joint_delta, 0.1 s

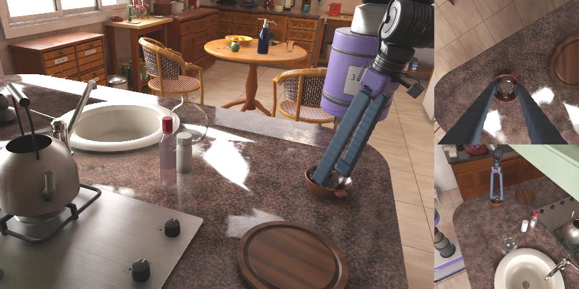R joints -1 54 98 -17 36 -39, 712 -53 67, -11 -17 -98, 82 -58 1, 68. Torso joints 382. Camera 1575 -100 551, -84 -29 -46, -35 94 5

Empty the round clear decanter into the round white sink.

R500493502502504498500
